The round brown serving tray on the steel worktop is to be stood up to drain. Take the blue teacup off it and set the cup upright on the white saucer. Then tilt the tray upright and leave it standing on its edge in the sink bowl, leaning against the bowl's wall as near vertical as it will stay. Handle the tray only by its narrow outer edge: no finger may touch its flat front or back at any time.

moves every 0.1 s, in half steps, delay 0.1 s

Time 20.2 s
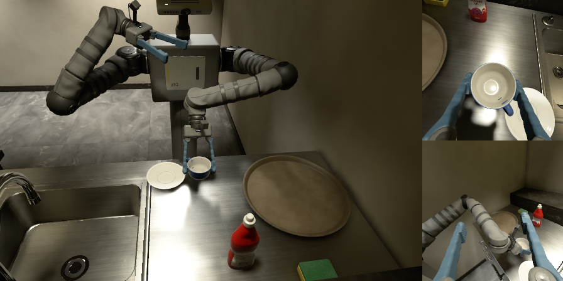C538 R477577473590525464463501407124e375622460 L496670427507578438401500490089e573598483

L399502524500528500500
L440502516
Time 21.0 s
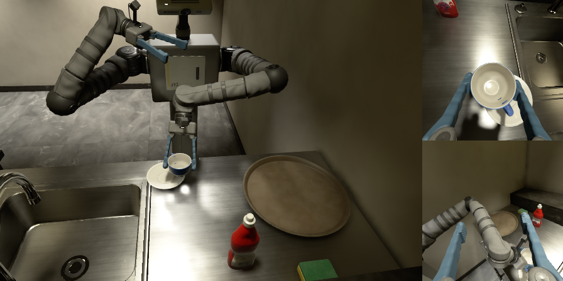C538 R477577473590525464463501407124e375622460 L481670431497578437400500505089e563599479

L465512510e460496488
L433524522e420484480
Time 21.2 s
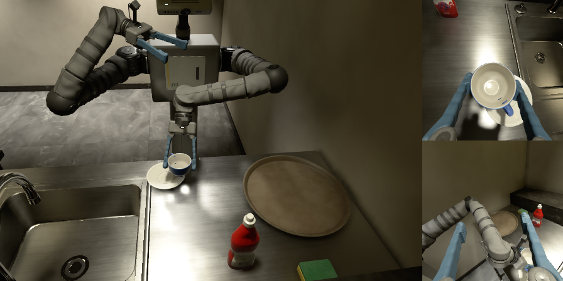C538 R477577473590525464463501407124e375622460 L480670431496578437400500505089e564599479

L417538527e403490478
L430542524e413494484
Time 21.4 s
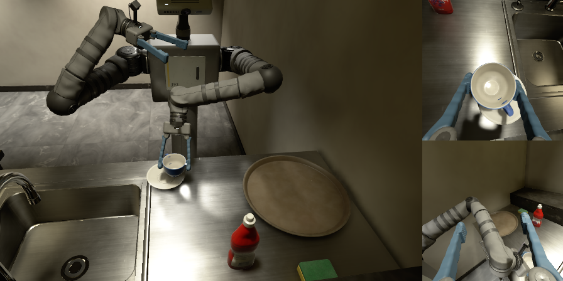C538 R477577473590525464463501407124e375622460 L473673433497578437400500505089e558599477

L459546514502500500500e441500489
L482544506502500500523e468504494
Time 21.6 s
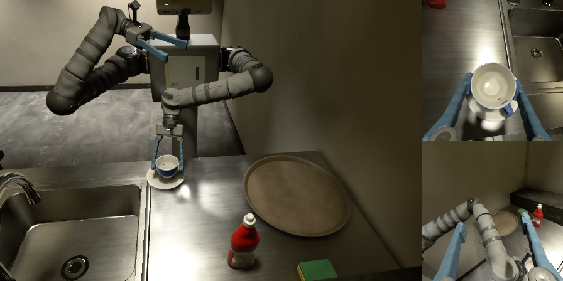C538 R477577473590525464463501407124e375622460 L468677435497578437400500505089e549598475

L496530501
hold
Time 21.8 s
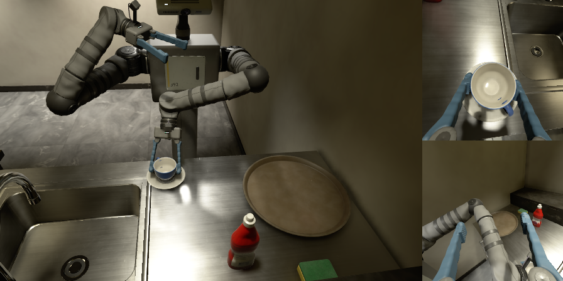C538 R477577473590525464463501407124e375622460 L466681435497578437400500505089e545598475

hold
L500502502
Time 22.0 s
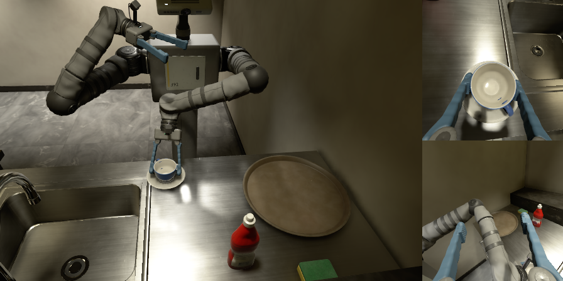C538 R477577473590525464463501407124e375622460 L466682435497578437400500505092e545598474

hold
hold
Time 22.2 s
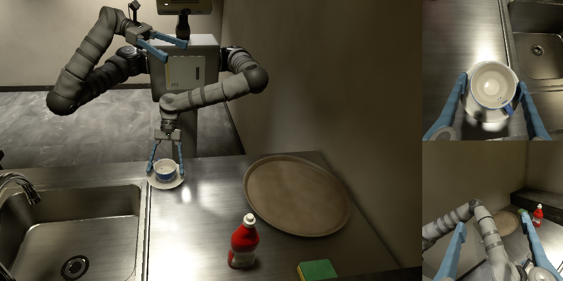C538 R477577473590525464463501407124e375622460 L466682435497578437400500505112e545599474

hold
L502460515
L509422529500500500492
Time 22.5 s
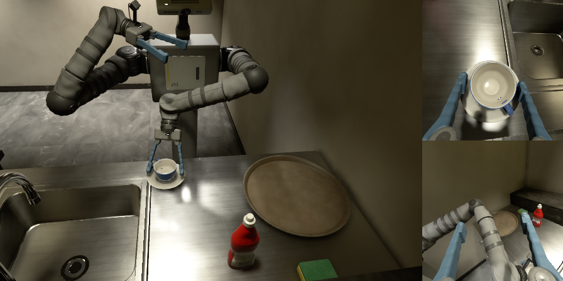C538 R477577473590525464463501407124e375622460 L466682435497578438400500505112e545599474

L532404529505496495500
L561422513513492489480
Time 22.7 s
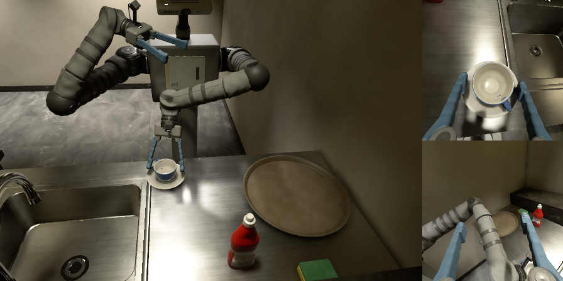C538 R477577473590525464463501407124e375622460 L467676437497578437400500505112e546595475

L592446488519488480500
L610462474524486477471
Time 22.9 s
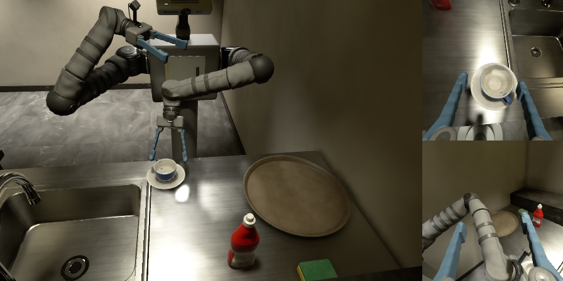C538 R477577473590525464463501407124e375622460 L471668439500580440400502503108e550588478

L620472464527484476500
L623478461527484474488
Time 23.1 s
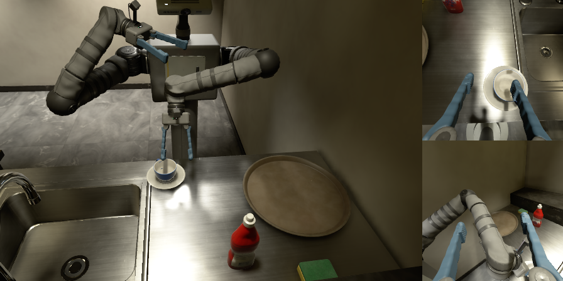C538 R477577473590525464463501407124e375622460 L480665437508583445400509500079e554584480

L622488458527484474500
L619500460530482472488
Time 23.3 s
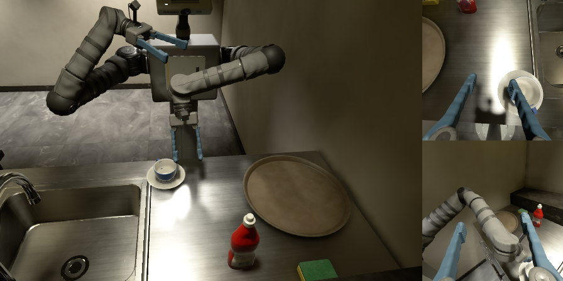C538 R477577473590525464463501407124e375622460 L491663434516587453401516496068e559582482

L612514464530482472500
L605526469530482472489
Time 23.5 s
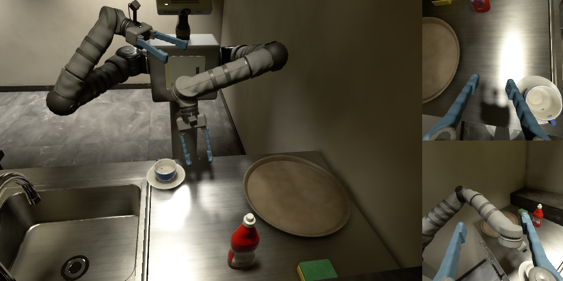C538 R477577473590525464463501407124e375622460 L502662430526589462403525493056e560580483

L596540471528482472500
L591550467528482470488
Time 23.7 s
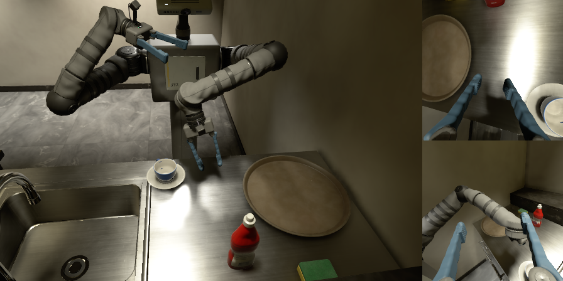C538 R477577473590525464463501407124e375622460 L512664428535590472406533491045e559580483

L587552466530482470500
L584548463530482470489
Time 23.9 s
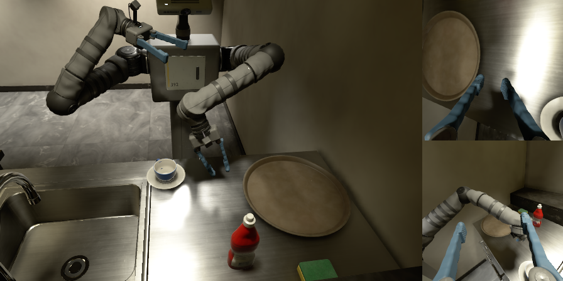C538 R477577473590525464463501407124e375622460 L520669425544588483410542489033e556582481

L579542464528482472500
L570536466525484473500
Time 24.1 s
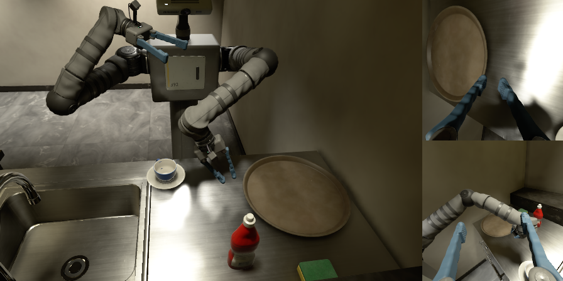C538 R477577473590525464462501407124e375622460 L528673422552585494415551489022e550586479

L547524477518488480500e451550481
hold
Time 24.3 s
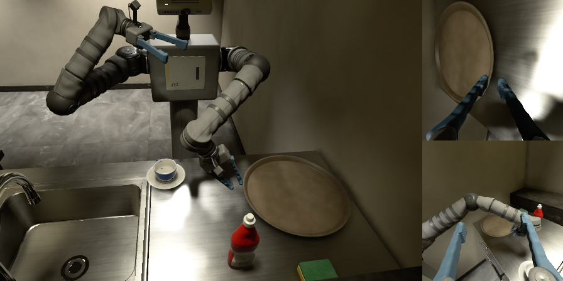C538 R477577473590525464462501407124e375622460 L535677419559581504420559489022e544591476

L507502498
hold
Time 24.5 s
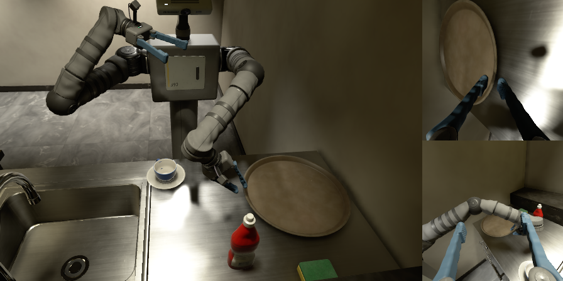C538 R477577473590525464462501407124e375622460 L537678417562578509423563489022e540595475

L500500500
L502504500
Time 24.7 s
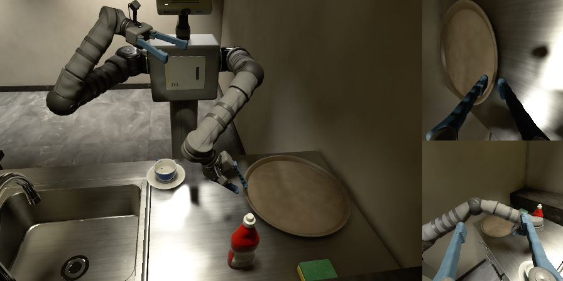C538 R477577473590525464463501407124e375622460 L538678417562578509423563489022e540595475

L515522500
L527544501
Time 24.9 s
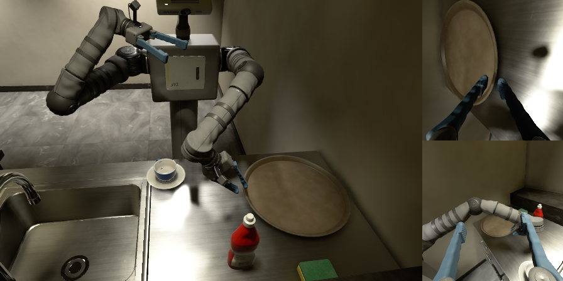C538 R477577473590525464463501407124e375622460 L538678417563578509423563489022e540595475

L535554501
L532548502
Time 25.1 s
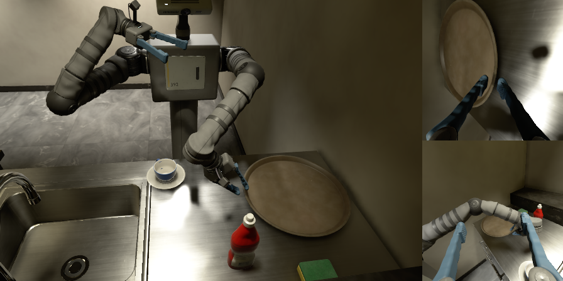C538 R477577473590525464463501407124e375622460 L540681417563577509423563489022e542597474

L520528501
L510514501
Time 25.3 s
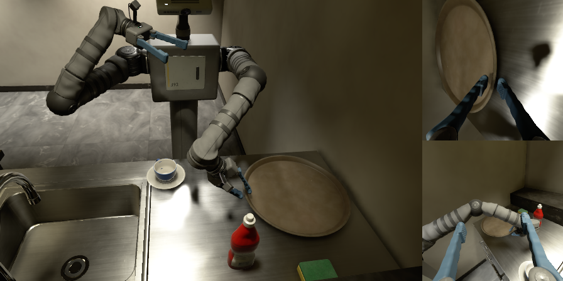C538 R477577473590525464463501407124e375622460 L543686417563577509423563489022e544599474

hold
hold
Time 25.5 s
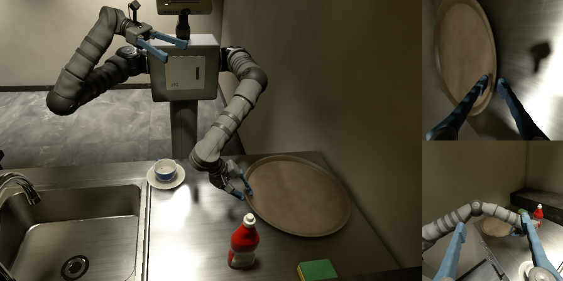C538 R477577473590525464463501407124e375622460 L544687418562578509423563489022e544600474

L504504501500500500492
L504504501500500500478
hold
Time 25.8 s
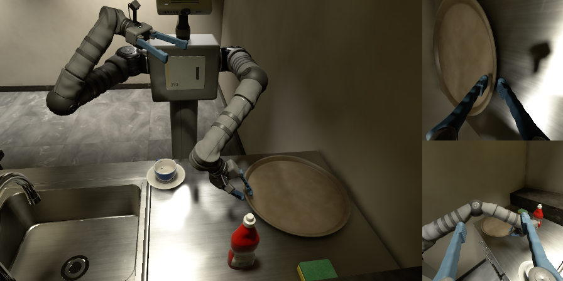C538 R477577473590525464463501407124e375622460 L544687418562578509423563489022e545600474

hold
L500500500
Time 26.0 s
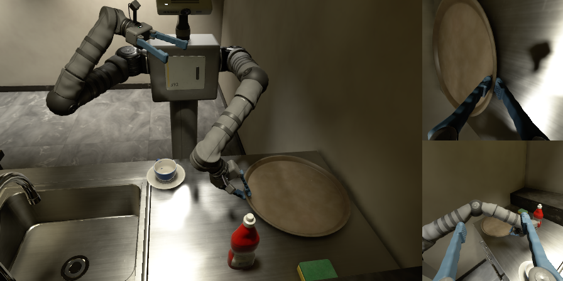C538 R477577473590525464463501407124e375622460 L544688418562578509423563489005e545600474

L500492500500500502500
L500456500497500512500
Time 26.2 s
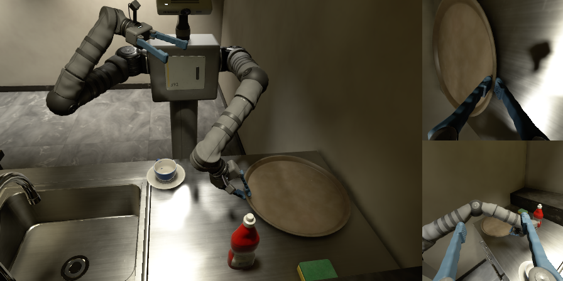C538 R477577473590525464463501407124e375622460 L544688418562578509423563489004e545600474

L500412500496500524500
L500378500496500534500
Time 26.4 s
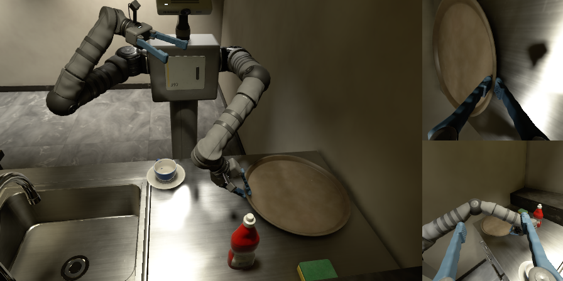C538 R477577473590525464463501407124e375622460 L544684418560580508421560489004e547599475

R500498498502502499494 L498368500497500538500
R506486485510508492500 L498366500497498538500
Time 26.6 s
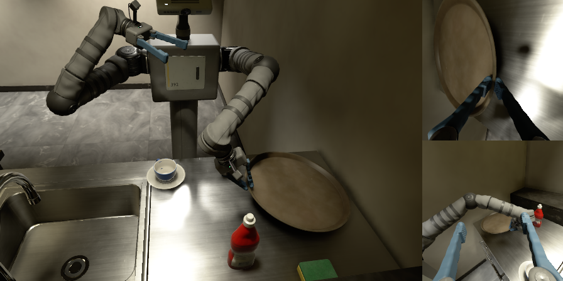C538 R477577473590525464463501407124e375622460 L544673418550586507415551488004e554591478

R512474470520518486488 L500366500495498538500
R515466458528524480500 L502368500494500540500
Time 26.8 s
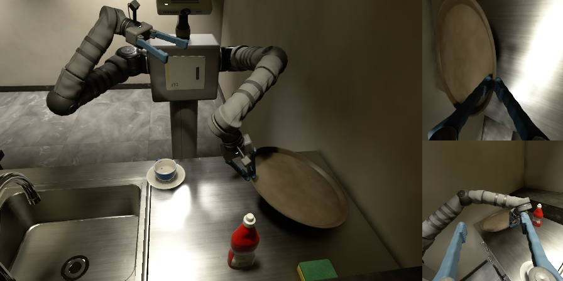C538 R477576472590524463461503408122e375622460 L544664418542591506410543488004e560584482

R513466456532526479494 L502368500494500540500
R511468455532526479500 L502370500494500542500
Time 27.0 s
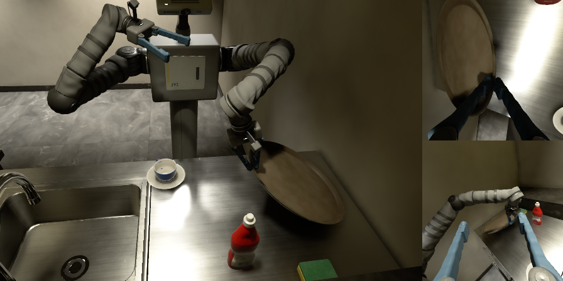C538 R479573468588522458454516413107e377619459 L544650418528596504405528487004e566578486

R509470455530526479494 L500372500496500542500
R509472457530526479500 L502376500495500544500
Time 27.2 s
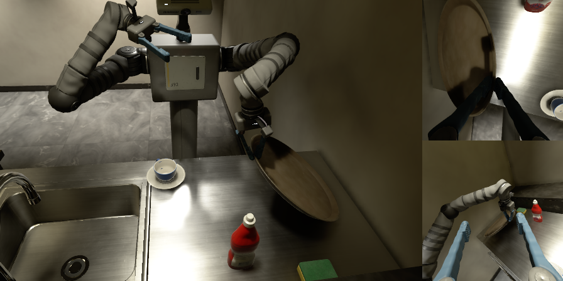C538 R480570464586521453449528419101e379617458 L544638418515599502402515486004e571574490

R506474458530526479494 L502382500495500544500
R504478460530526479500 L504390501493500544500
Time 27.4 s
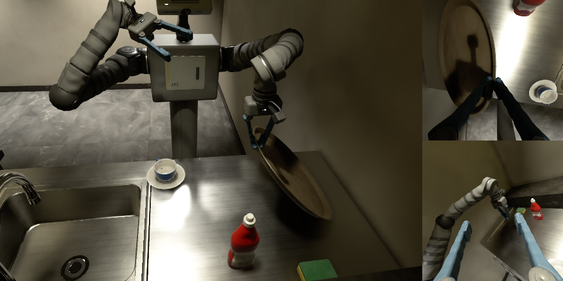C538 R481567460583520449445539426095e381615457 L544627418501600501401501486004e574572494

R503482462530526479494 L504394501493498544500
R502486461530528479500 L502402500493498544500
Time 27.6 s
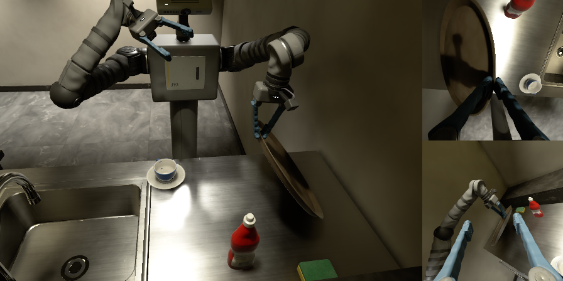C538 R482566456580520444442549435089e383612456 L545618418487599499402487487004e577570496

R499486463531528477494e502466500 L500412500493494544500
R499488465530526479500e495460505 L502426500492490541500
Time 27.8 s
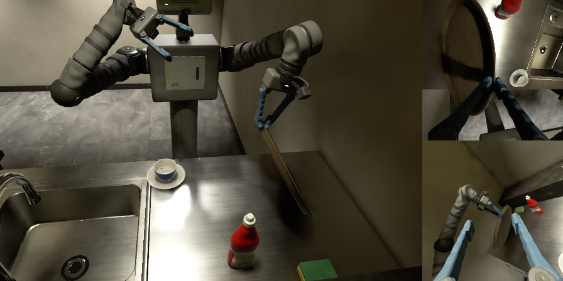C538 R482564453577521439441559445083e384610456 L545609418473596496405473486004e579570498

R499488465530526479494e485454511 L500438500492484541500
R498492467530526479500e480448514 L500450500492480539500
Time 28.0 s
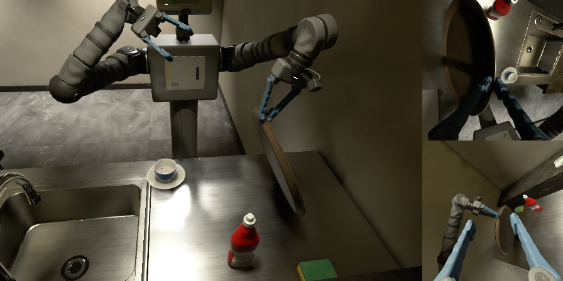C538 R482563450573522435441568456077e384607456 L545603418461592493409461484004e582570500

R498494468530526479494e479446517 L500460500491476535500
R497496470530526479500e486452515 L498462501492472531500
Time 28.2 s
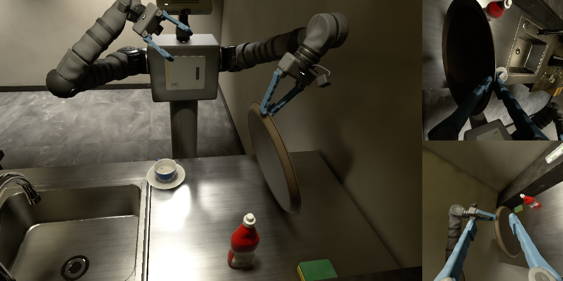C538 R482562446569523432443575468071e383602457 L545599418451586488416450479004e587572502

R497496472532526479495e490454514 L495462503492468525500
R496498474532526479500e497456512 L490454506494462515500
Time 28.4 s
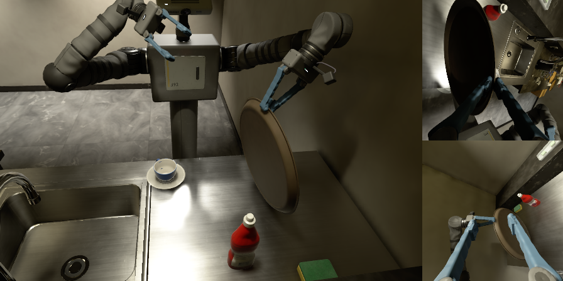C538 R481562444566525429445580476070e381598459 L545596418446583483421444475004e592575505

R496500476530526479495e497456514 L485444509496458507500
R497504481530526479500e499458514 L479436511500456502500
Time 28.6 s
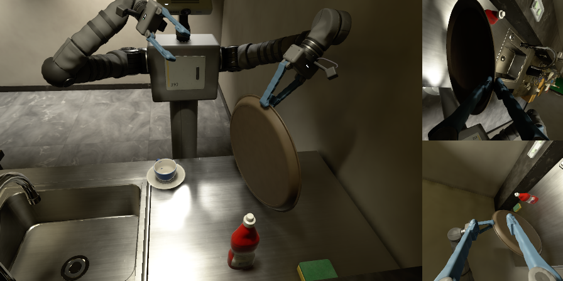C538 R481562441561529426450586492061e381594460 L544592418444578472430438465004e596576509

R496504483530526479495e499456514 L477438511500456500500
R498506485532524479500e500458515 L472442512502458500500
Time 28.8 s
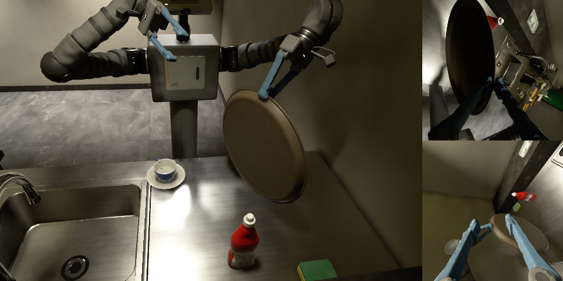C538 R481562439557532424456590504056e380590461 L542586419449578465435438456004e598574512

R497506487532524479495e500458515 L467444514500458502500
R499508489532526479500e508464510 L462448519500458502500
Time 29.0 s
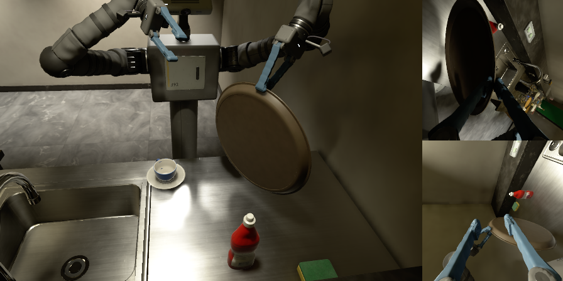C538 R481563438554534423461591513055e381586462 L540583419453579460440438449004e598571514

R501508490530526479495e515470506 L458454520500456502500
R501510494530526479500e515468508 L455462522500456500500
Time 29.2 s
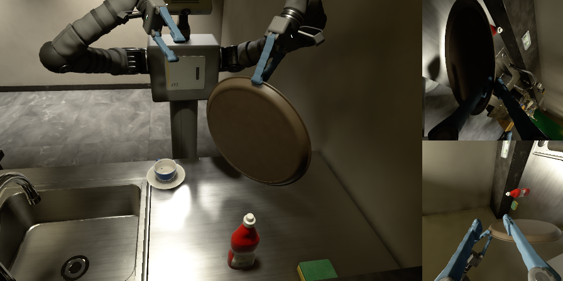C538 R481564437550540423471591528046e381582463 L536577421460578452450438440004e597567516

R501510496530526479496e515470508 L451468523502456500500
R500510498532526479500e517472504 L446474526500456500500
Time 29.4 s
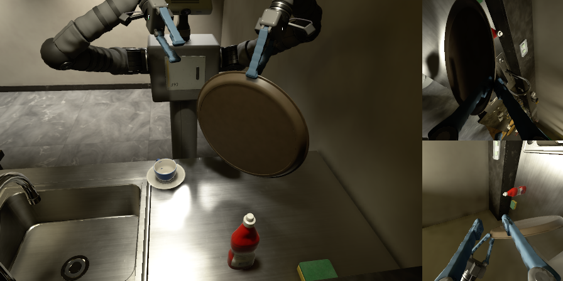C538 R481565436547544423479590539041e382580464 L532574423467578447458438434004e595564518

R504512501532526479495 L446480528500456502500
R508512502530526479500 L446488528500456502500
